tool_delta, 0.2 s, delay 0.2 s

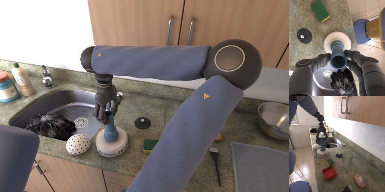R -155 619 625, 0 100 -1, -57 0 -82, 32, tips 0 -26 176, 15 29 178, -15 28 178. Camera 1748, 1 62 79, 100 -2 0

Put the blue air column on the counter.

R499501498499500412485t500528487i500475492m500476492
